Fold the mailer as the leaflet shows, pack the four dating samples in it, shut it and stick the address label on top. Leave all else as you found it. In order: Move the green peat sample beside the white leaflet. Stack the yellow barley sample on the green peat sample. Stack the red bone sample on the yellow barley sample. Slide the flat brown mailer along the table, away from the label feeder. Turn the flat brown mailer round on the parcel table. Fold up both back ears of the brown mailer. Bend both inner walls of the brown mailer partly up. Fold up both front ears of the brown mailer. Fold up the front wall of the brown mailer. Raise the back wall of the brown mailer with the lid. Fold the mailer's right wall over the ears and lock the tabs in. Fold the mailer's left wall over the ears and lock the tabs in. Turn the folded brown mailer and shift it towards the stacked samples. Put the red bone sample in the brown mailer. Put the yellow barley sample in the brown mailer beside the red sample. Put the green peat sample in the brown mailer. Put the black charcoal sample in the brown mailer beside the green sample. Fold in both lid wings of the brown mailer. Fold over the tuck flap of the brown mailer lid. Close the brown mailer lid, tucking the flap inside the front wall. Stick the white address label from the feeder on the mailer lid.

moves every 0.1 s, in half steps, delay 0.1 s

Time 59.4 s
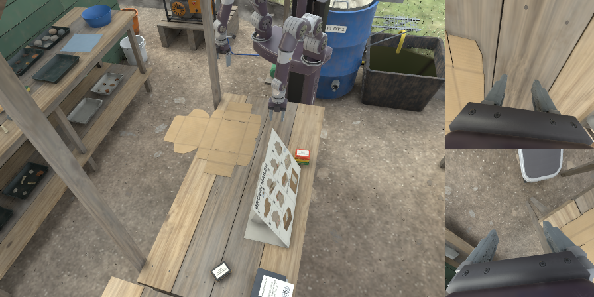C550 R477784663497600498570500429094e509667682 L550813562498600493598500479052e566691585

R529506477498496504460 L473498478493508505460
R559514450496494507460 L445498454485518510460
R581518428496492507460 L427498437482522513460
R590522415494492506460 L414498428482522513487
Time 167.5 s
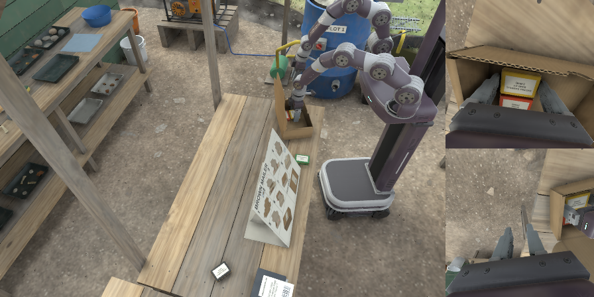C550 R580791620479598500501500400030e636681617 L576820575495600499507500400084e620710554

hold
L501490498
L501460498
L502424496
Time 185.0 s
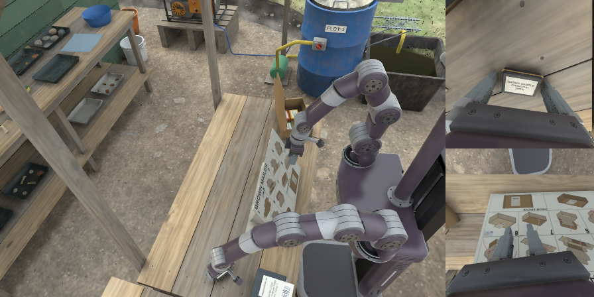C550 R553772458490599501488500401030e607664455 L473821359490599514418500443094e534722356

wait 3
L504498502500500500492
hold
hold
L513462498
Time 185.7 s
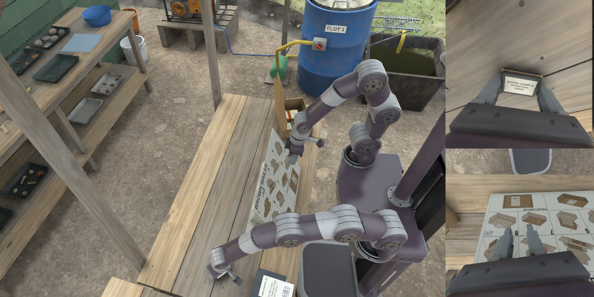C550 R553772458490599501488500401030e607664455 L472821359491599514418500443071e534722356

L526424494500498500500
L550408491499480497500
L575408489497460494500
L591416488495452493500
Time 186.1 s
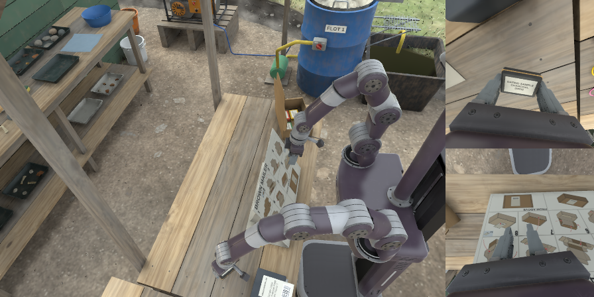C550 R553772458490599501488500401030e607664455 L480806357489599512425500434071e539708355

L603426488497450494500
L611442488497450494500
L620454486497450494500
L620472486498450495500
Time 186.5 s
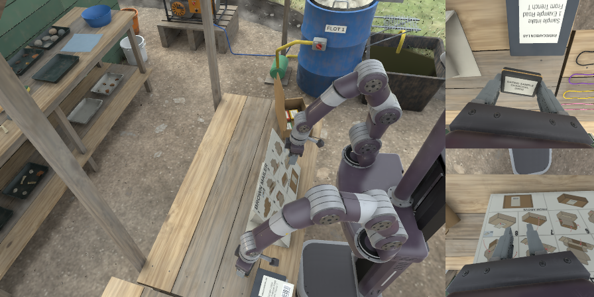C550 R553772458490599501488500401030e607664455 L501792354489599506454500411071e555687356

L612486486498450495500
L594496490497460496500
L573498492499472497500
L543500496499484497500
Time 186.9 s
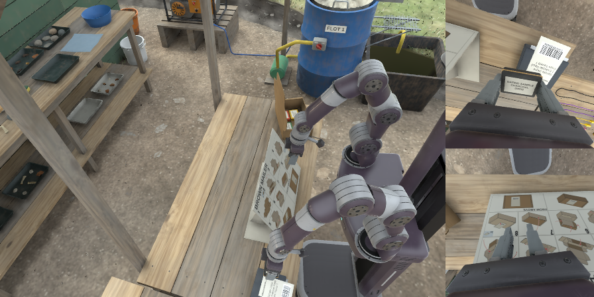C550 R554772458490599501488500401030e607664455 L523789351489599501484500401071e569676356

hold
L505500503500498500500
L504498502
hold
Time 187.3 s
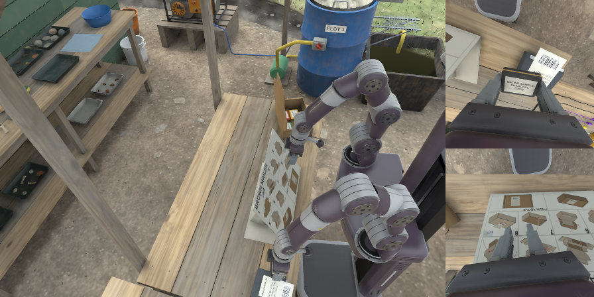C550 R553772458490599501488500401030e606664455 L526790350490599501489500401071e572675356

hold
hold
B499499500
B498495501
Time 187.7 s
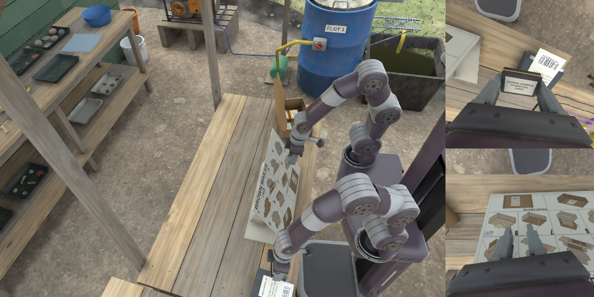C550 R553772458490599501488500401030e607664455 L526789350490599501489500401071e572675356

B496488502
B494482503
B491476504
B489470505
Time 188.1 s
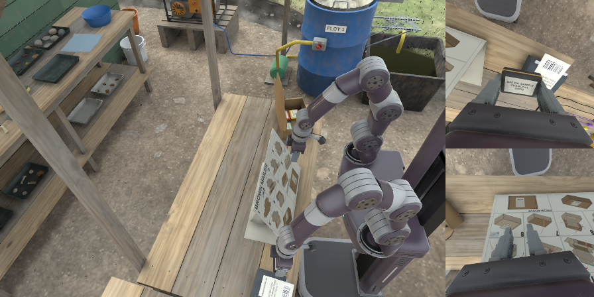C550 R556772463490599501489500401030e608664459 L529789355490599501490500401071e574675359

B487465506
B485460506
B484455507
B482451508
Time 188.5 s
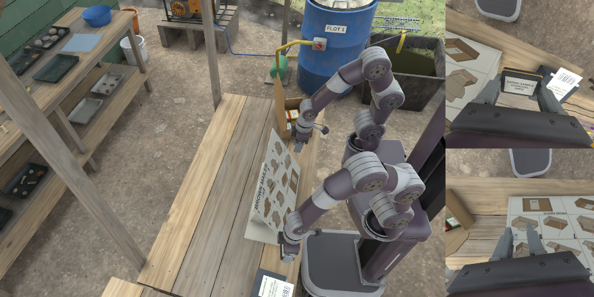C550 R563772476490599501491500400030e614664473 L538790368490599501491500400071e582675372

B480447509
B479444509
B478440509
B477436510
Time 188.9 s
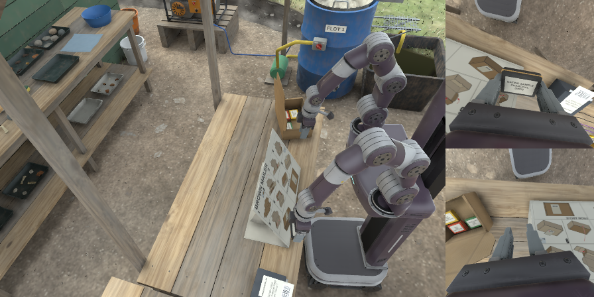C550 R572772497490599501493500400030e623664494 L550790388490599501494500400071e593675392

B476434511
B475433511
B475433511
B475431511
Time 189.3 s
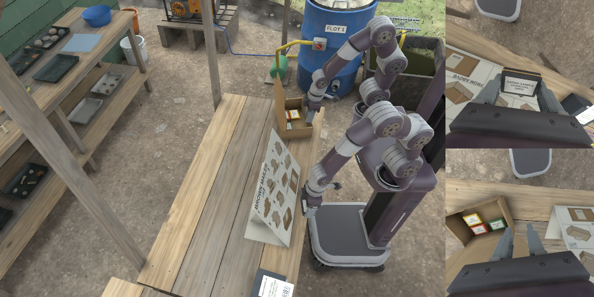C550 R583772523490599500497500400030e634664521 L564789413490599500497500400071e607675418

B475431511
B474431511
B475433510
B476435510
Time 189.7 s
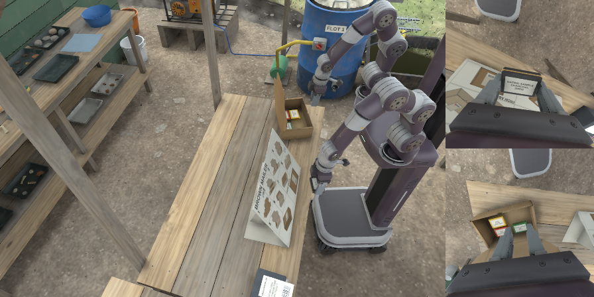C550 R594772550490599500500500400030e644664549 L579789439490599500501500400071e621675446

B477436510
B477438510
B479441510
B479445509
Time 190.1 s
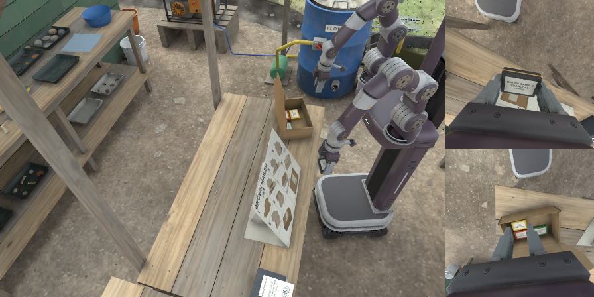C550 R603772575489599500503500400030e653664576 L591789464489599499503500400071e633675472

B480448508
B482453507
B485459507
B487463506
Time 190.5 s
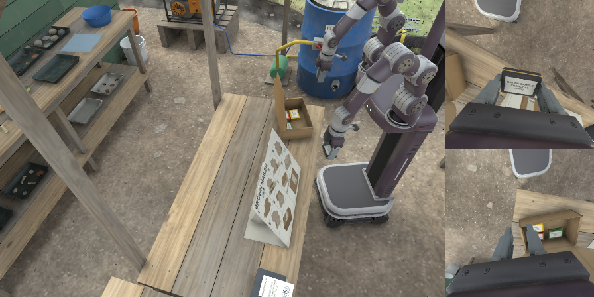C550 R609772594490599500506500400030e659664598 L600790483490599499506500400071e642676494

B488468505
B490473504
B492479503
B495486502
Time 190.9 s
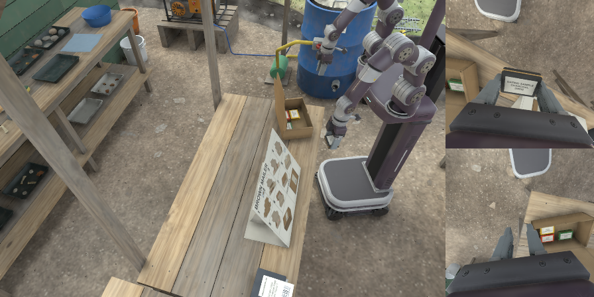C550 R613772607490599499507500400030e664664612 L605789496489599499507499400071e648675508

B497492502
hold
hold
hold
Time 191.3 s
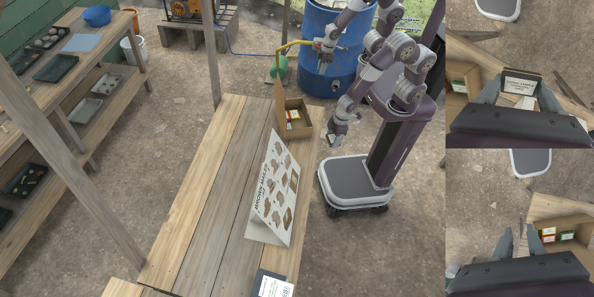C550 R614772609490599499507500400030e665664616 L607789498489599499508500400071e650675512

hold
hold
hold
hold
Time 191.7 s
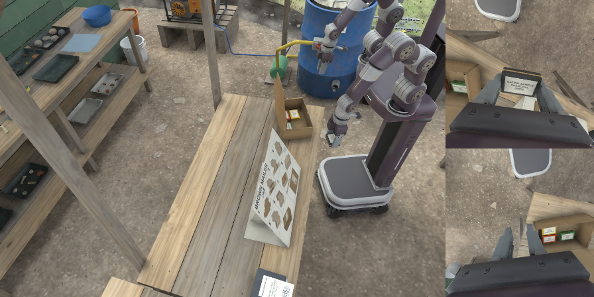C550 R613772609490599499507500400030e665664616 L607789498490599499508500400071e650675512

L482502529
L466506559
L453508581
L445510595
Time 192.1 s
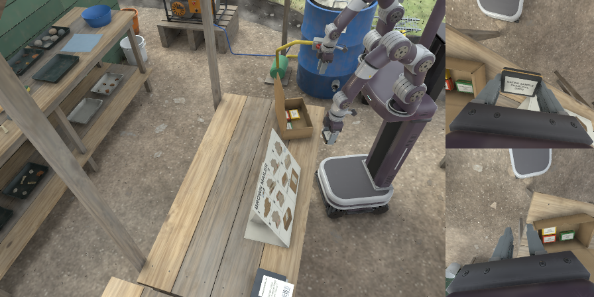C550 R613772609490599499507500400030e665664616 L602790506490599498508499400071e647676515

L441510600
L441510604503500504500
L441512604
L442512603
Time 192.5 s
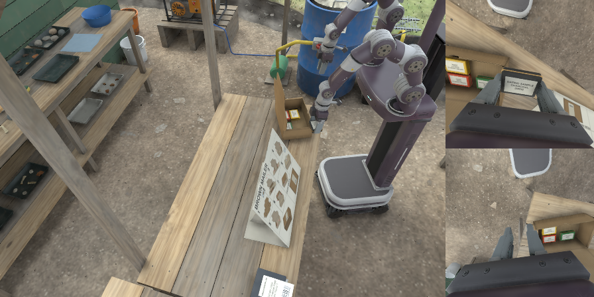C550 R613772609490599499507500400030e665664616 L590793527489599498508499400071e640680525

L445510595
L451508585
L460506569501500503500
L469506552
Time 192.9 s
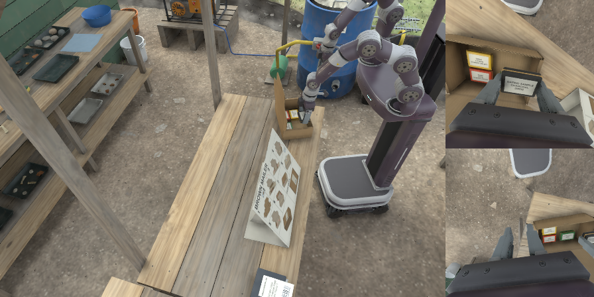C550 R613772609490599499507500400030e665664616 L580795546489599499508500400071e633687536

L484502530
L494500511
hold
hold
hold
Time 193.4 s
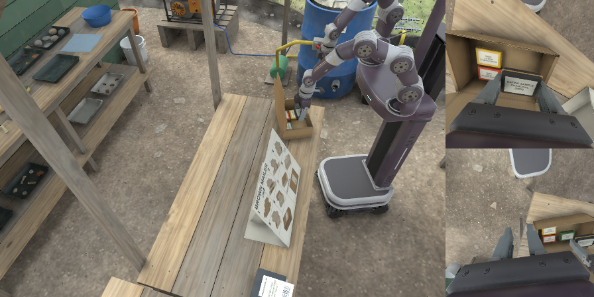C550 R613772609490599499507500400030e665664616 L577795551488599499508500400071e631689540

hold
L495502502
hold
L497500501
hold
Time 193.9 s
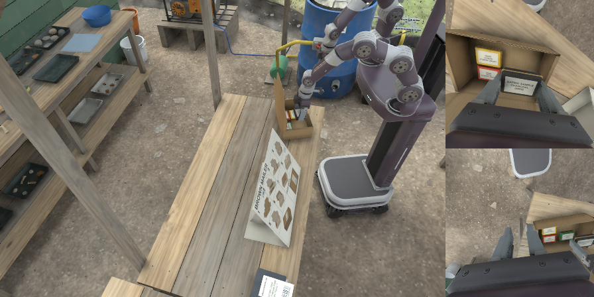C550 R613772609490599499507500400030e665664616 L576795551488599499508500400071e630690540

hold
R462498498493474501540 L501522503
R421496493486448501540 L501546503500502500500
R391496491483440507537 L498566504
R374494488482440513500 L501574503500502500500
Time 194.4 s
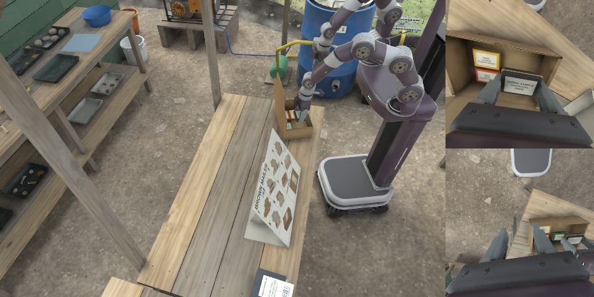C550 R606771608490599492526495404066e659665617 L577800551488599499507500400071e629692540

R369492485481440517500 L501572503
R369494485481442522500 L501564503
R377494487482446529500 L501548503
R392494489483448532500 L501532503
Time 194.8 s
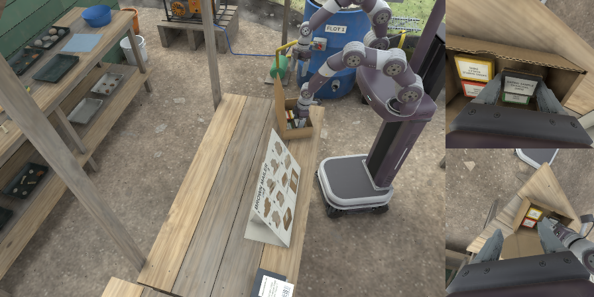C550 R578770605487596474566489426072e640673620 L577816551488599499507500400071e623703542

R416494491486458529500 L502516501
R438496493491470525500 L502506501500500500513
R467498498494486515500
hold
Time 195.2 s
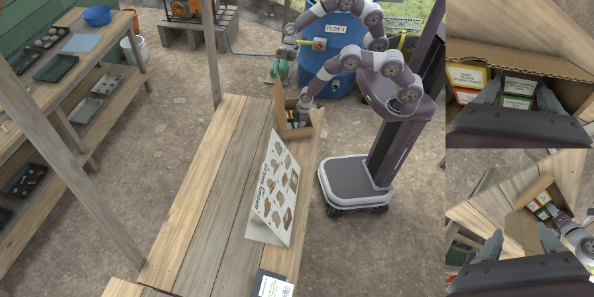C550 R559769602480589460587498451072e629681623 L577820551488599499507500400076e622706542

hold
L501492503
L501462503
L500424500
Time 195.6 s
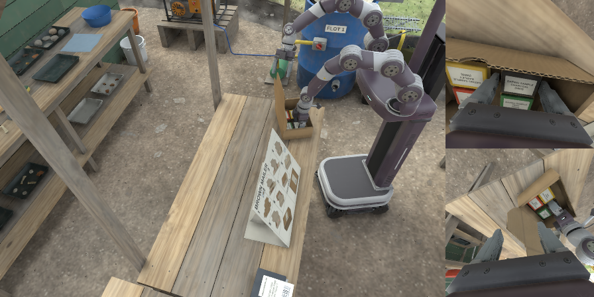C550 R558769602478588458588500453072e628682623 L577820551488599499507500400084e622706542

L502396492
L503386481500504500500
L502400462504522497500
L502422446506542497488
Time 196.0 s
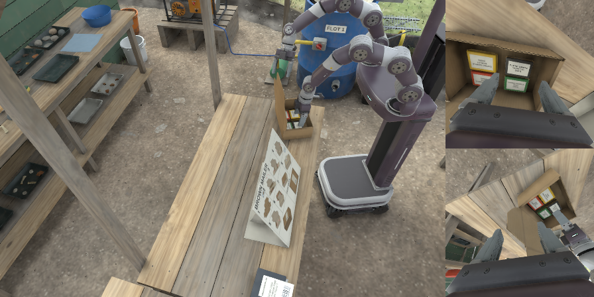C550 R558769602478588458588500453072e628682623 L577800549487599500505500400084e629691539

L501436436509552500500
L500442434511552504500
L493444434513550509500
L484442439515550515500
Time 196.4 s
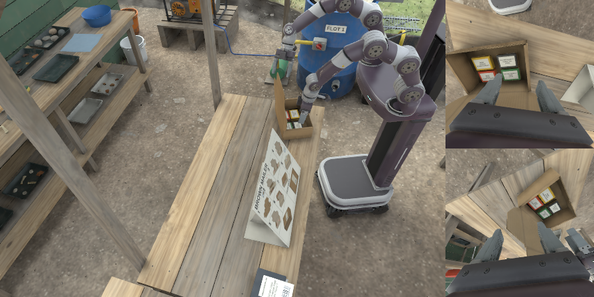C550 R558769602478588458588500453072e629682623 L577785536488599511471507405072e635682527

L471446450514550519500
L459456462513548523500
L454466475511544526500
L455474487509542530500
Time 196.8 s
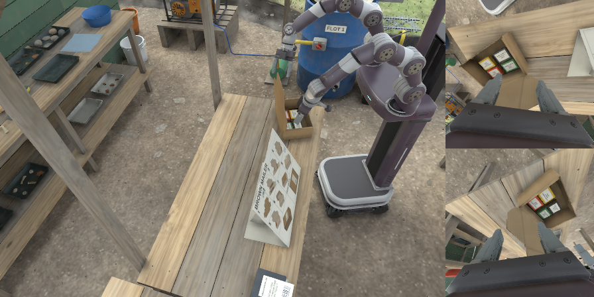C550 R558769602478588458588500453072e629682623 L571774525482595527437510423072e638680517

L463480496506532526500
L473486499504520518500
L486492501501510510500
L495496502
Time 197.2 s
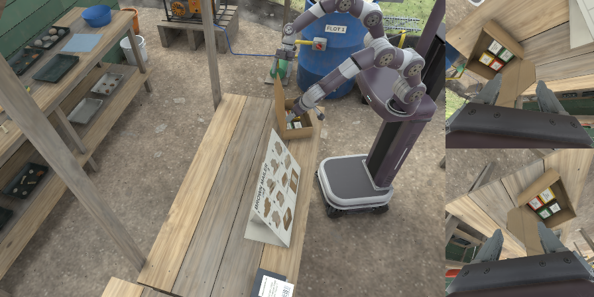C550 R558769602478588458588500453072e629682623 L563769523473589538420501441072e636682513

hold
hold
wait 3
R498500504 L503498504
hold
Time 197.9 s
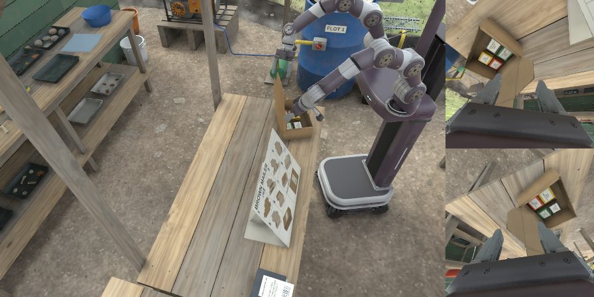C550 R558769602478588458588500453072e629682623 L562769522472588538419500442072e636683513

R501500503
hold
hold
R495518488503494499500 L495518509498504499500
R490536476503490499500 L488540518496508498500
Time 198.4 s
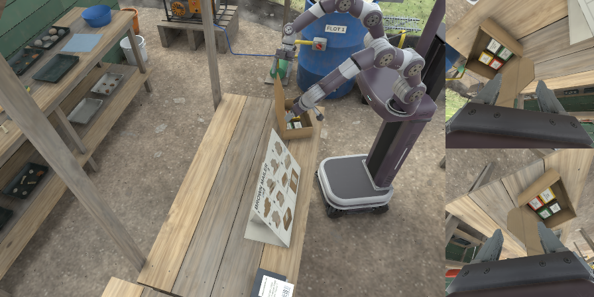C550 R558769602478588459588500453072e628682623 L562769523472588538419500442072e636682513

R484550471503488499500 L482554524496510498500
R484556471503488499500 L484556525496510498500
R490552476503490499500 L488550523498508499500
R494542481503492499460 L491540520498508499460
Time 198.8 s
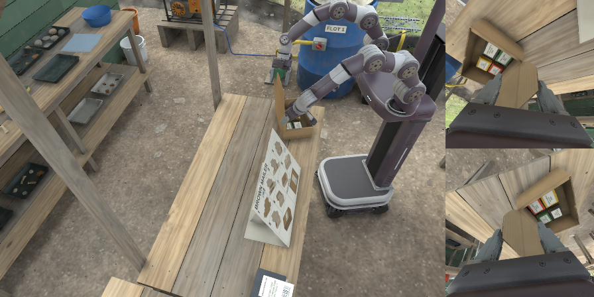C550 R554780595483590459592500461072e622689620 L559781527477590538414500448072e629689515

R498522492500496500460 L496520511498504499460
R500506500499500502478 L499506506500500500476
L503498504
R504498502500504500478 L504498502500496500478
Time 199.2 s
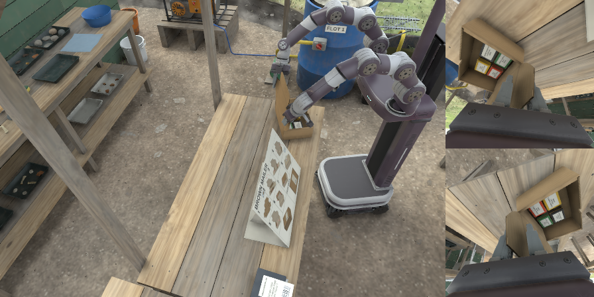C550 R553784593484590459593500463029e619693619 L558785529479590538413501450031e626693516

R507498499504520497500 L504498505496480498500
R508498498506542497500 L508498507493458496497
R512498495507566495500 L512498511492434493500
R515498490508582493500 L515498515493420492500
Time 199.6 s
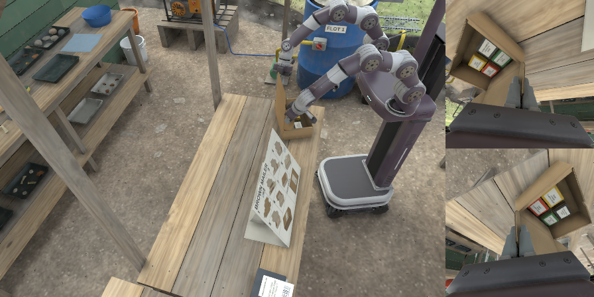C550 R555784593478592467583500444007e621690617 L559785530473592530426500432007e628691518

R512498486508584493500 L512498520494416490500
R509498484506582494500 L506498522494418490500
R505498482504582497500 L504498523497418494500
R503498481502582501500 L501498523498418499500
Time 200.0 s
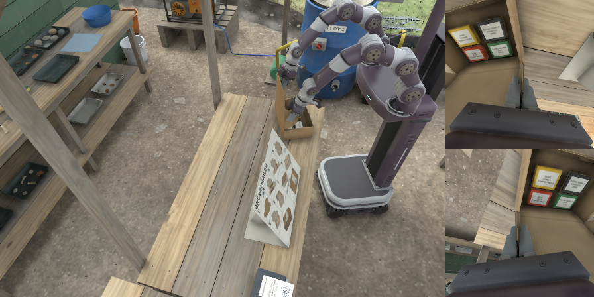C550 R557784590469594488535500406007e625685609 L561785533467594507480500402007e632685526

R502498480500582504500 L499498522498420504500
R499498481501578507500 L496498523496424507500
R499498490502538505500 L497498514497462505500
R501498503500480500512 L501498503501518498513
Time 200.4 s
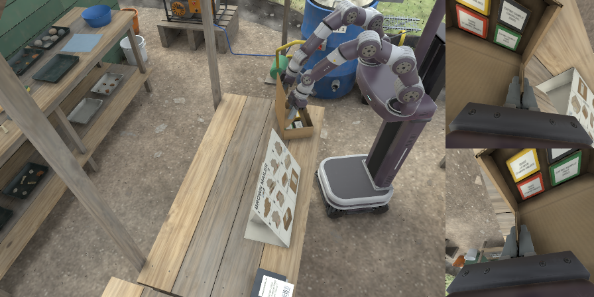C550 R558784586465593508479501402008e627686601 L561785537466593487535499406007e632686534

R500498512499444497500 L503498495502556496500
R499498515499432502500 L501498489502570501500
R498498517498428504500 L501498487500572504500
R499496518498432508520 L501496487501568507520
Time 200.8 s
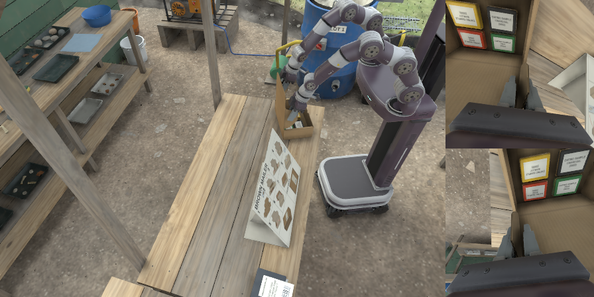C550 R558784588465593493518500402019e627684605 L561785535464593502497501400020e632684531

R501492519496436511500 L501490485504564514500
R501486519492440514500 L503486486507560517500
R514476524491454513500 L519474483506546515500
R537462536495478509500 L543462476502522508500
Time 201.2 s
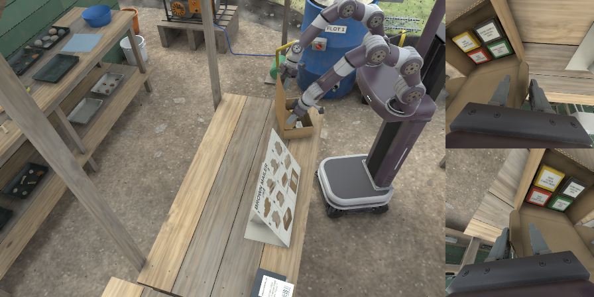C550 R558782592464590474559500419039e628684613 L562783531461589522453501412040e634684522

R555446537 L566470479
R563432526500498500500 L581496494
R550436509489508494500e564462508 L570528513498496495500
R523454492474526486500 L542556528497486489500
